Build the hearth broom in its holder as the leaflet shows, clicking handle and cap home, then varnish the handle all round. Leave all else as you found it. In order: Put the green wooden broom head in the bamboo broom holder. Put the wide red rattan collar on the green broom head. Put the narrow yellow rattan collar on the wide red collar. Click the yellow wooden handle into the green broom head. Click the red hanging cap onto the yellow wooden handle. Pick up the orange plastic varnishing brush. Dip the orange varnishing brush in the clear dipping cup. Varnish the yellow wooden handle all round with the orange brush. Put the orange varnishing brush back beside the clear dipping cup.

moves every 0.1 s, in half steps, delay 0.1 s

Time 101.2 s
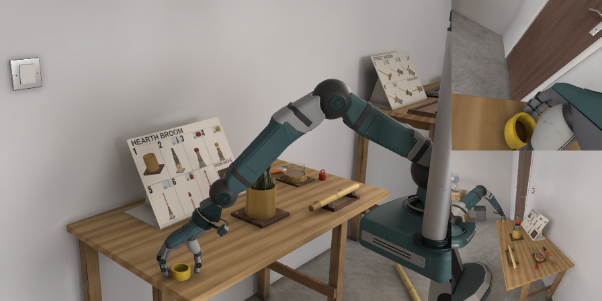C517 R472675547500600500400500492061t515509625i521587626m504581626e566563559

Rt500504500i500497500m500495500
Rt500504500i500496500m500495500
Rt500504500i500496500m500495500
Rt500504500i500496500m500495500
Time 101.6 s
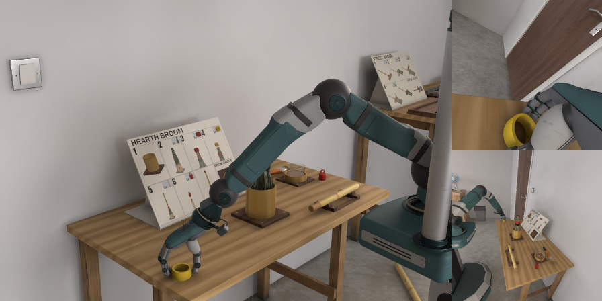C517 R472675547500600500400500492052t515513625i521584626m504576626e566563559

Rt500499500i500496500m500499500
Ri500495500
Ri500495500
Ri500494500
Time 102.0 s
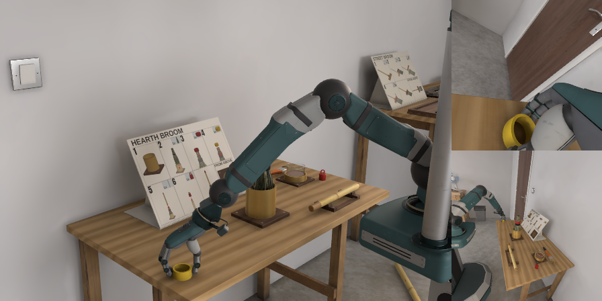C517 R472675547500600500400500492049t515512625i521577626m504574626e566563559

Ri500494500
Ri500493500
Rt500505499i500498499m500498499
Rt501511499i500496499m500496499
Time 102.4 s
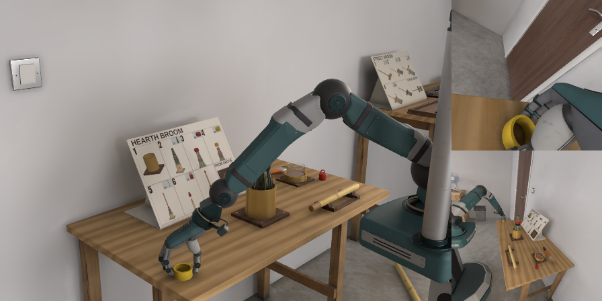C517 R472675547500600500400500492046t515511624i521572626m504573625e566563559

Rt501516498i500493498m500495499
Ri500491498
Rt501515499i499490498m500494499
hold
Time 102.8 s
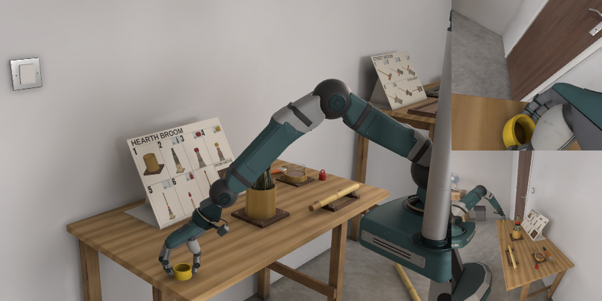C517 R472675547500600500400500492043t515514624i521572625m504572625e566563559

hold
Rt501515498i500490498
R500496500
R500480500
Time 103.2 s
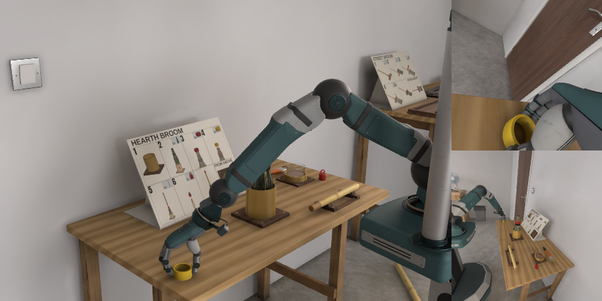C517 R472675547500600500400500492043t515514625i521572625m504572626e566563559

R502464504
R508452513500502500500
R515452526500506500500
R528464545500508498500
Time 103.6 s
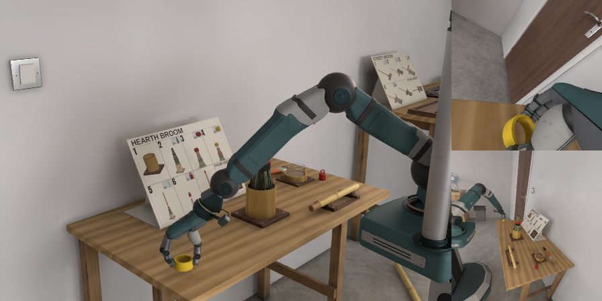C517 R472667549500600500400500493043t515514625i521572625m504572626e568560559

R536482560500510498500
R536506560500510500500
R531522553500510500500
R526522547500508500500
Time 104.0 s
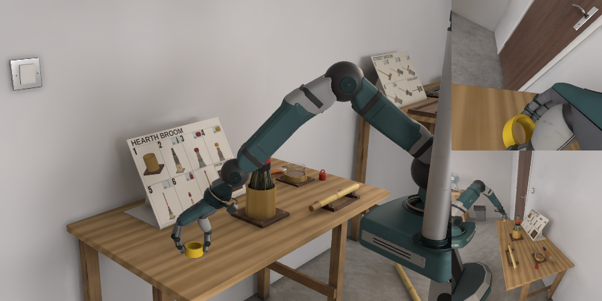C517 R480666561500600500400500500043t515514625i521572625m504572626e573553564

R523514539500506500500
R515506524
R505502509
R500500504500500498500
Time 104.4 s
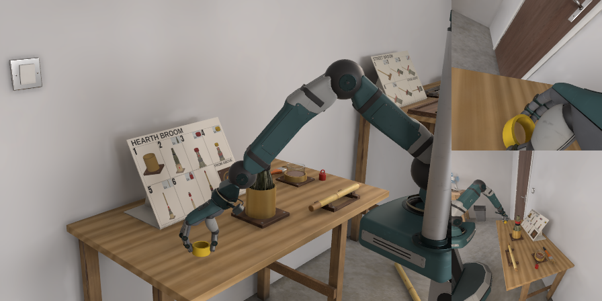C517 R483668566500600500400500503043t515514625i521572625m504572626e574553566

hold
R500500500500500500500
R500500500
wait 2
R500494500
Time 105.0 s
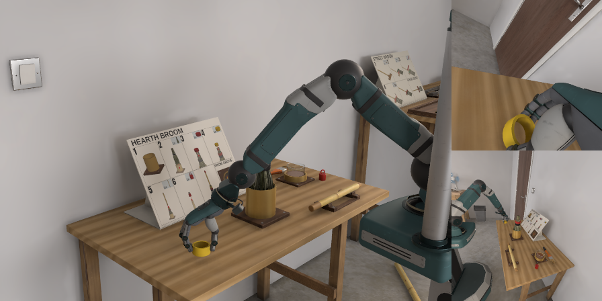C517 R483668566500600500400500503043t515514625i521572625m504572626e574553567

R500486500e500486500
R500476500e498474500
R500466500e498464500
R500458500e500460500
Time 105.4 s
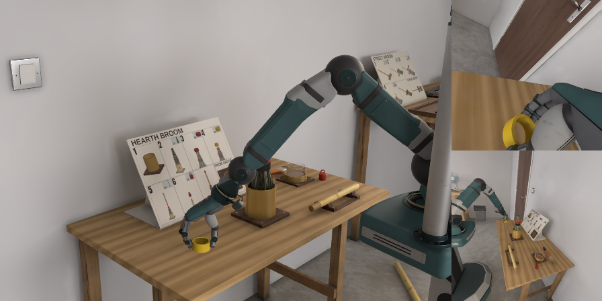C517 R483663566500600500400500503043t515514625i521572625m504572626e574548567

R500450500e504454500
R500444500e506450499
R502450500e504452500
R500456500e500456500
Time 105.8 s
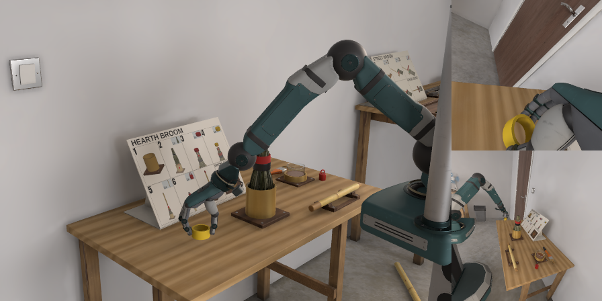C517 R483653566500600500400500503043t515514625i521572625m504572626e575538567

R500458500e500458500
R500456500e500456500
R500454500e500454500
R500452500e500454500
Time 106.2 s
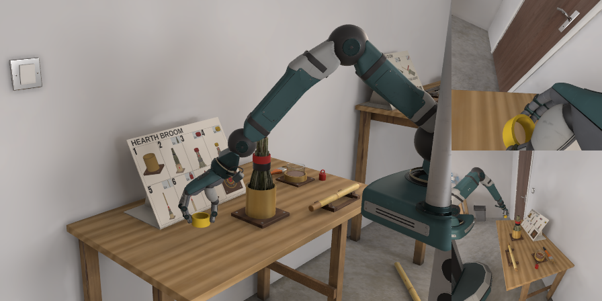C517 R483644566500600500400500503043t515514625i521572625m504572626e575529566

R500456500e500456500
R500456500e500456500
R500458500e500456500
R500456502e500456500
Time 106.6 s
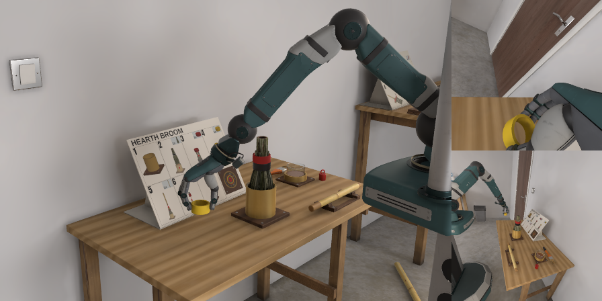C517 R483636566500600500400500503043t515514625i521572625m504572626e575523566

R502454502e502454500
R500456500e500456500
R500456500e500456500
R500458500t500515498i499491498m500494498e500458500
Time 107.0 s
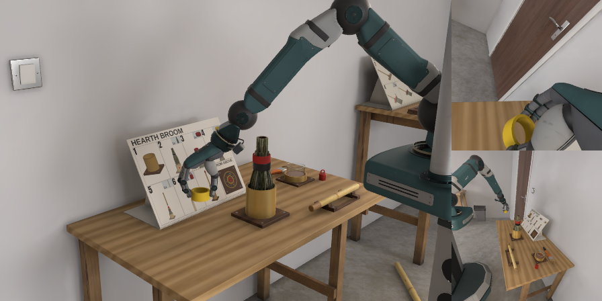C517 R483627566500600500400500503043t515514625i521572625m504572626e575513567

R500458500e500458500
R500456500e500458500
R500456500e500456500
R500456500e500456500
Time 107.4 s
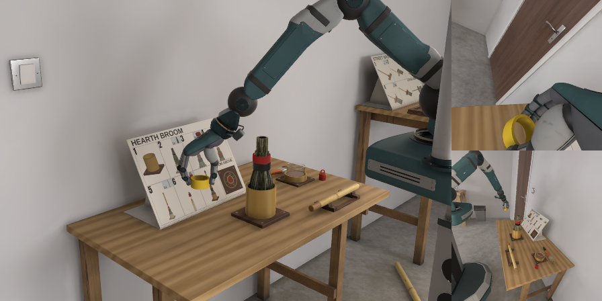C517 R483617566500600500400500503043t515514625i521572625m504572625e575502567

R502456500e500456500
R500458500e500458500
R500464500e498460500
R500472500e494466501
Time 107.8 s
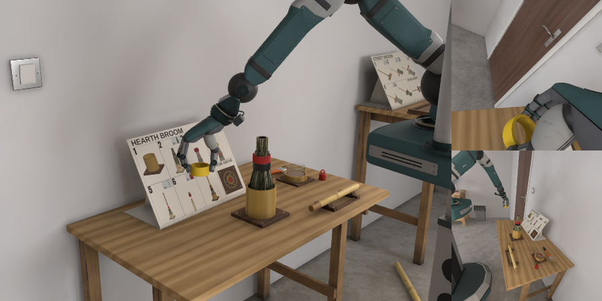C517 R483608566500600500400500503043t515514625i521572625m504572625e575494567

R500482500e496478500
Re498490500
hold
hold
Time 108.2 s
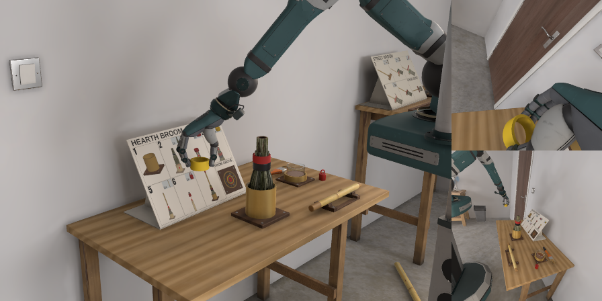C517 R483606566500600500400500503043t515514625i521572625m504572625e574491567

R502498504
R513498521500504500500
R525498539500508500500
R536494560500512500500
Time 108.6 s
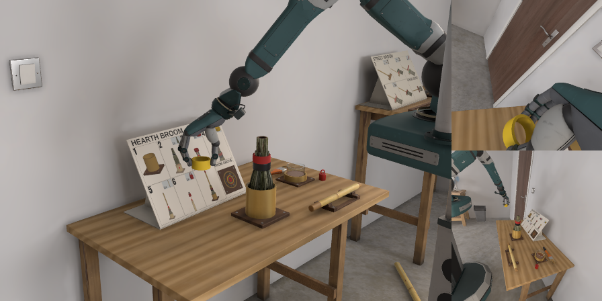C517 R485606570500600500400500506043t515514625i521572625m504572625e575490568

R544492575500516500500
R551492586498520500500
R556492592500522500500
R556494596500522500500
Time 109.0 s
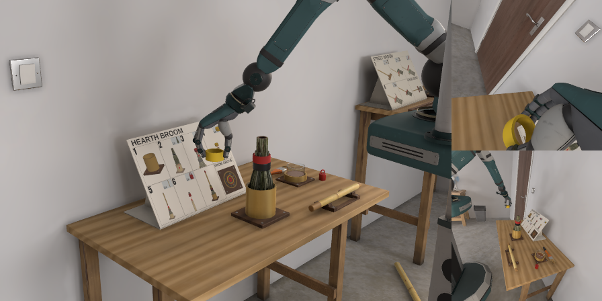C517 R495605586500600499402500519043t515514625i521572625m504572625e581485574

R557496598500522500500
R556498596500522498500
R558498595502520498500t499515498m501494498
R557496598502520500500
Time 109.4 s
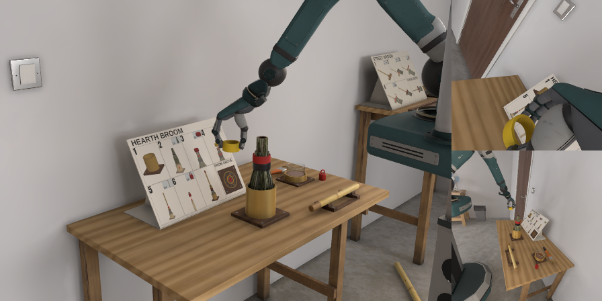C517 R505604602500600499405500532043t515514625i521572625m504572625e585483580

R557494598502522500500
R559490597500522498500
R556484596502522498500
R556484592502520500500
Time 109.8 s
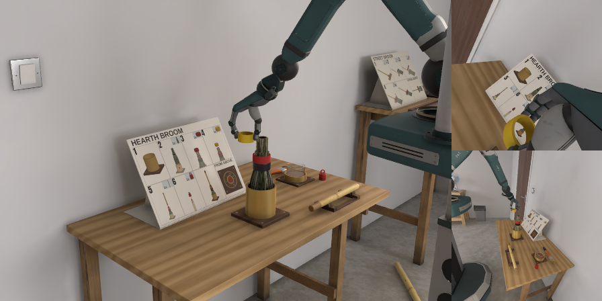C517 R517602623500600499412500548043t514514625i521572625m505572625e592480588

R553488586502520500500
R546494575500518500500
R536500562500514500500
R526512545502510500500
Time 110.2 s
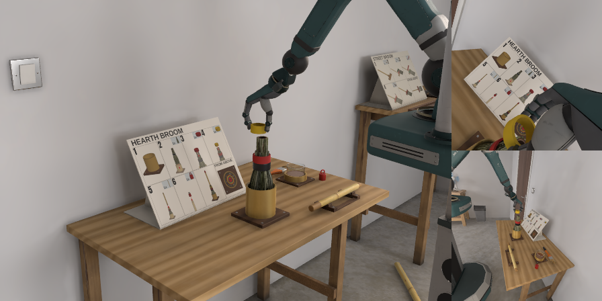C517 R526601637500600500418500558043t514514625i521572625m505572625e596479592

R518520528t502515498
R510516515500502498500
hold
R502500502500500500500
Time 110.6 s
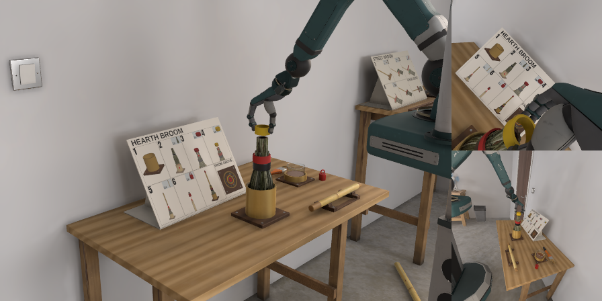C517 R528604642500600500421500561043t515514625i521572625m505572625e596481595

hold
hold
R500500500
R500504500
R500508498
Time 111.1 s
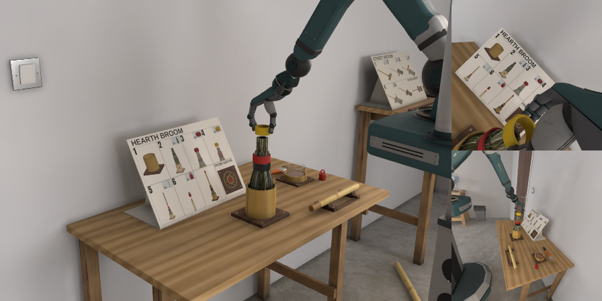C517 R529604642500600500420500561043t515514625i521572625m505572625e596481595

R498512498
R498512500
R500512500
R502512500
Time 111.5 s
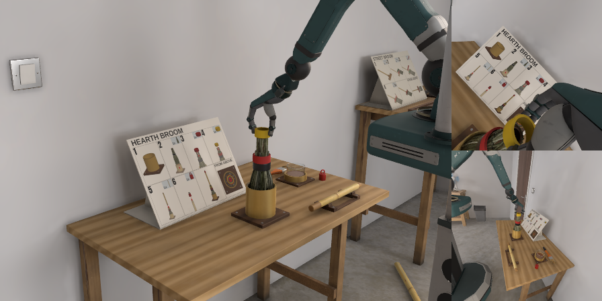C517 R528607642500600500420500561043t515514625i521572625m505572625e594482596

R500512500
R500510500
R500510500
R500510500
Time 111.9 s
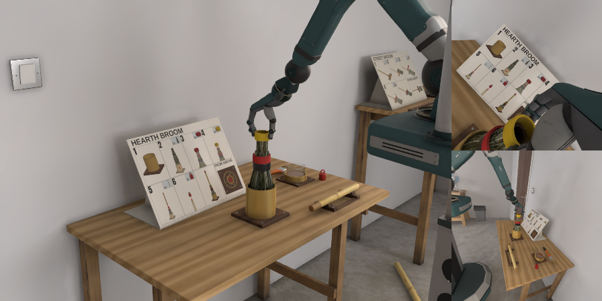C517 R528609642500600500420500561043t515514625i521572625m505572625e593483597

R500512500
R500512500
R500512500
R500510500
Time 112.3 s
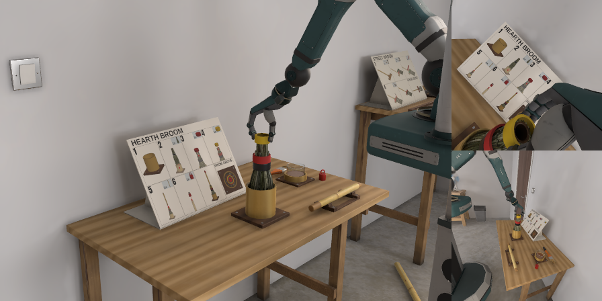C517 R528611642500600500420500561043t515514625i521572625m505572625e592485598

R500510500
R500512500
R500512500
R500512500
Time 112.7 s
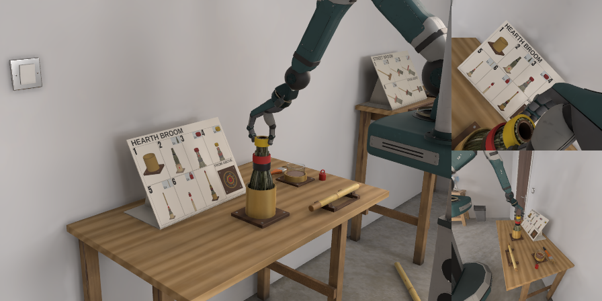C517 R528614642500600500420500561043t515514625i521572625m505572625e590486599

R500510500
R500510500
R500512500
R500512500
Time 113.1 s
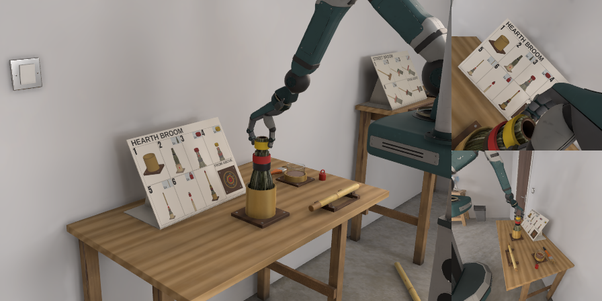C517 R528616642500600500420500561043t515514625i521572625m505572625e590487600

R502512500
R502510500
R500510500
R500506502
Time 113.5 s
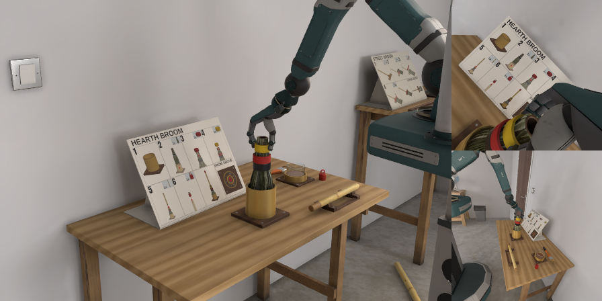C517 R528618642500600500420500561043t515514625i521572625m505572625e588489601

hold
R500500500
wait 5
R500498500t501508499i500495499m500497499
R500494500t500501500i500499500m500499500
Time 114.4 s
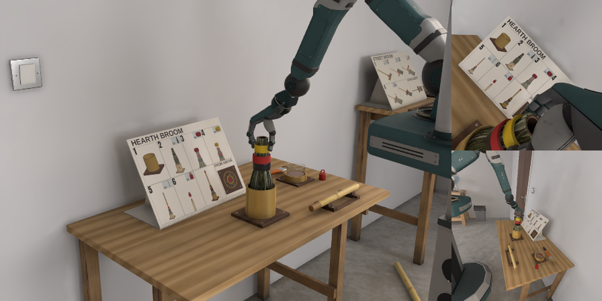C517 R528618642500600500420500561043t515514625i521572625m505572625e588489601

R500488500t500498500i500502500m500502500
R502478500t500496500i500504500m500504500
R502458502t500492500i500512500m500512500
R505446509500502500500t500492500i500513500m500513500
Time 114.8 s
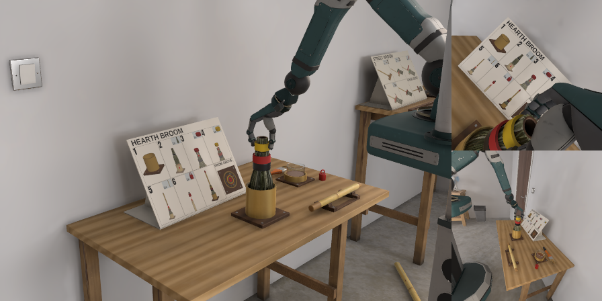C517 R528616642500600500420500561048t515511625i521574625m505574625e589488600

R524468533500504496500t500497500i500509500
R547506557501508490500t500501500
R566540562498508486500
R575556553498506484500
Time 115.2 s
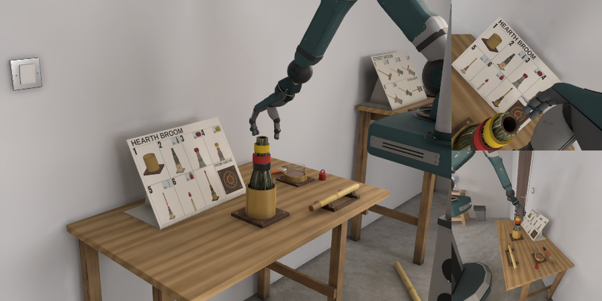C517 R535611649504600500423503563066t515506625i521587625m504587625e594485602

R582564540498502484500
R587566533498502482500
R590566529496502482500
R590566527494502483500
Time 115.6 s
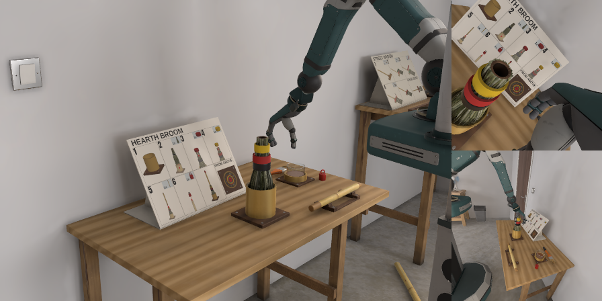C517 R552624657516599497425514565065t515506625i521587625m504587625e595492612

R590564527494500483500
R590564529492500483500
R591562533492502483500
R591560535490502485500
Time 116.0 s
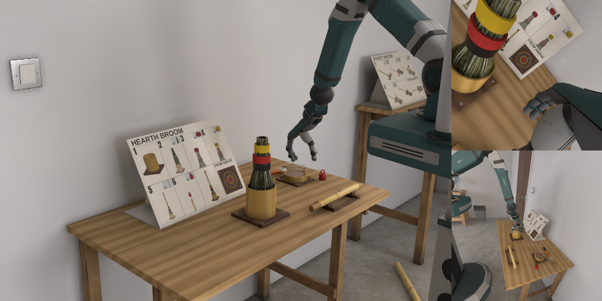C517 R568636661526596493427524564065t515506625i521587625m504587625e598497620

R587558535490502487500
R581556536493500489500
R568552532493500491500
R556548525495500493500
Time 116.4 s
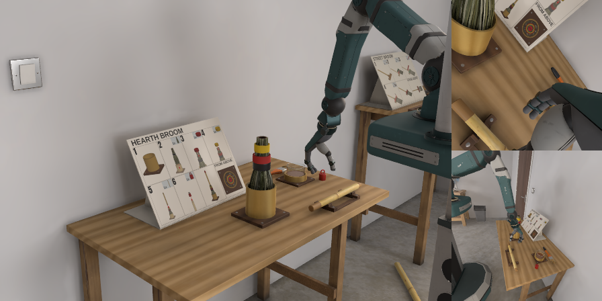C517 R587650669536592486431537563065t515506625i521587625m504587625e605509633

R538542515498502496500
R525534507498502498500
R512520502
hold
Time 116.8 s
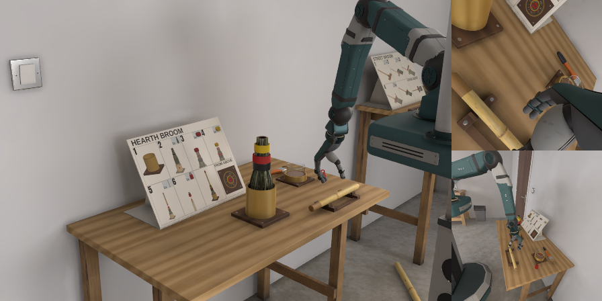C517 R594657671538591483433540563065t515506625i521587625m504587625e607515637

hold
hold
R500522500t500504500i500495500m500495500
R502544500
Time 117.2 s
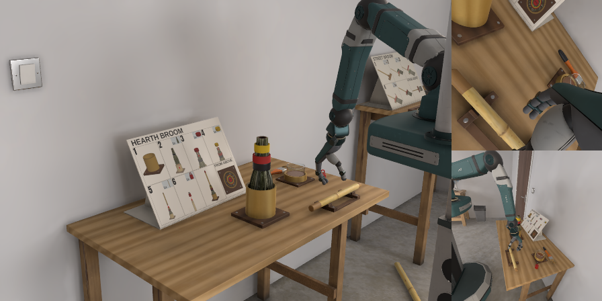C517 R594659671538591483433540563064t515507625i521586625m504586625e607517638

R508556497t500504500i500495500m500495500
R513552494500502500500t500504500i500495500m500495500
R515542492t500504500i500495500m500495500
R513532492502502500500t500504500i500495500m500495500
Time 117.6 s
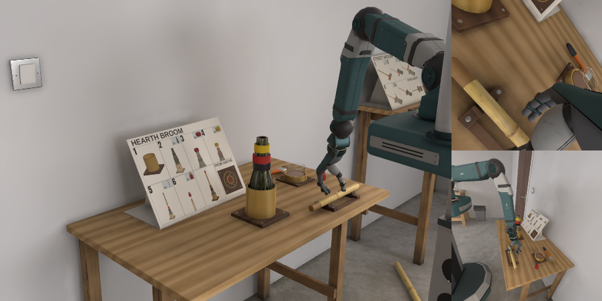C517 R596669671538591482434540563053t515512625i521579626m505580625e607524640

R508518497t500504500i500495500m500495500
R502506500t500504500i500495500m500495500
R500500500500500500500t500504500i500495500m500495500
Rt500505500i500495500m500495500
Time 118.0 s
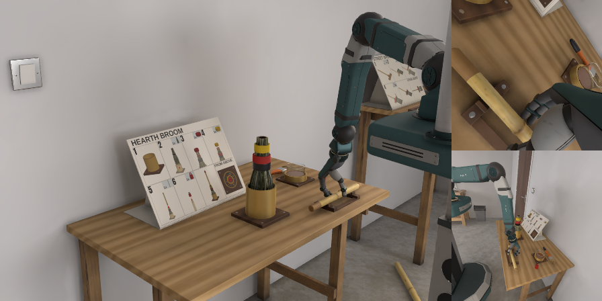C517 R597672670538591483434540564041t515517625i521572626m505573625e607527642

Rt500505500i500494500m500495500
Rt500505500i500494500m500495500
Rt500505500i500494500m499495500
Rt500505500i500494500m499495500
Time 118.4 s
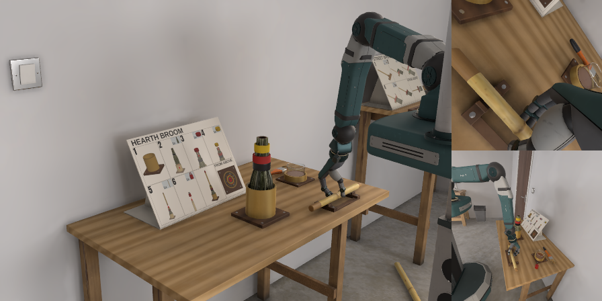C517 R597672670538591483434540564030t516522625i521566626m505567625e607527642

Rt500506500i500494500m500495500
Rt499506500i500494500m500495500
Rt499506500i500498500m500495500
Rt500501499i500499499m500498500
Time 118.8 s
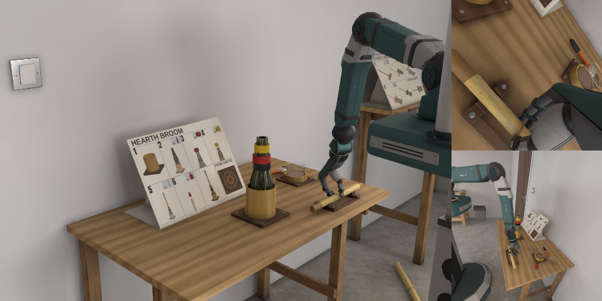C517 R597672670538591483434540564019t515527625i521561626m504561626e607527642

R500500500t501509498i500493498m500498499
Rt501516495i499488496m500496497
Rt502521494i499486495m500494497
hold
hold
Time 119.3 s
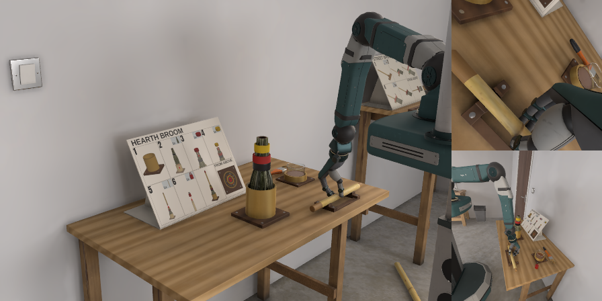C517 R597672670538591483434540564017t515528625i521560626m504561625e607527642

R500474500m501495498
R498448498502500500500
R485422494510492503500
R470408488521480503500
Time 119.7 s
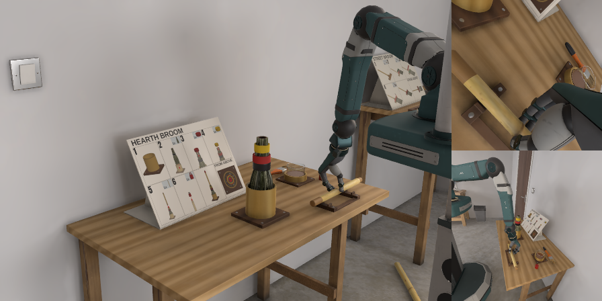C517 R597665670538591484434539564017t515528625i521560626m504561625e607523640

R451394482533468506500
R440388475541460507500
R434386474547454506500
R434388474549454506500
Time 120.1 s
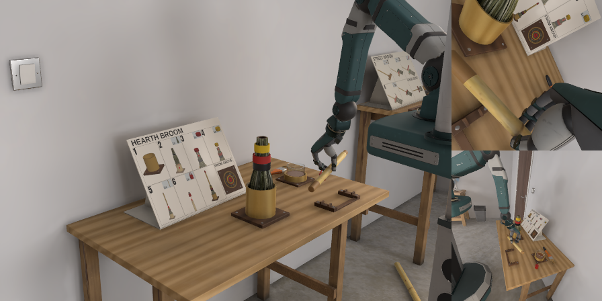C517 R585641667532592521416518551017t515528625i521560626m504561625e604500626

R434386476549454504500
R435384478549456502500
R435384480551456502500
R437384480552458499500
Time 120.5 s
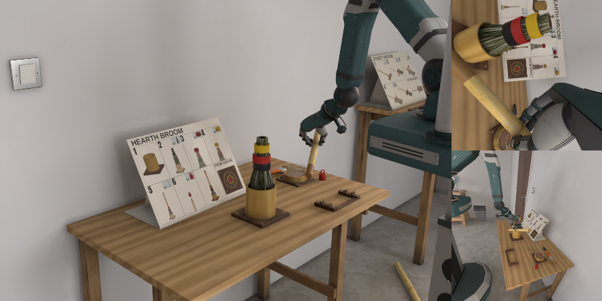C517 R573619664520581555404504529017t515528625i521560626m504561625e603489615

R437386480552460499500
R437386478552462499500
R434390472554464499500
R429394467557466501500
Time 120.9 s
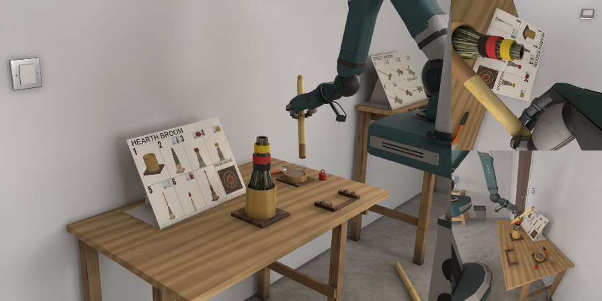C517 R560595661501555584400499502017t515528625i521560626m504561625e604479601

R426402459559466505500
R424412453557470507500
R425432447552472510500
R427450445548476512500
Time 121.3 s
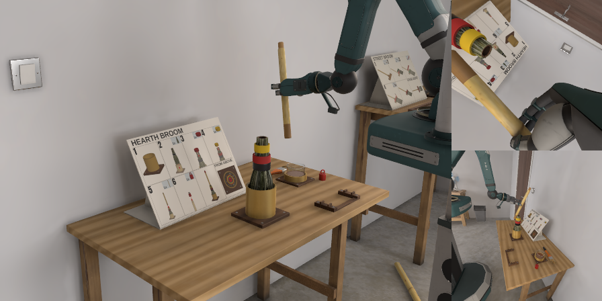C517 R544574653479518596402500479017t515528625i521560626m504561625e604476593

R433472446540480513500
R443488451532484514500
R459506463524488511500
R473520475515492506500
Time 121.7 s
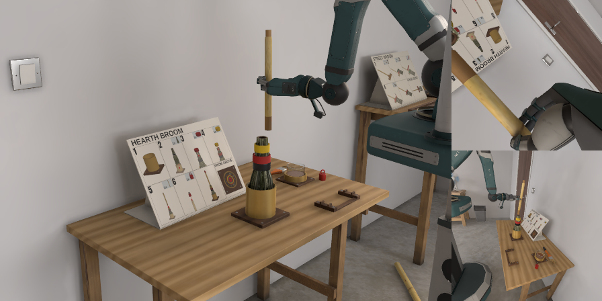C517 R532568642466491594406498466017t515528625i521560626m504561625e594481593

R486518488506496503500
hold
hold
hold
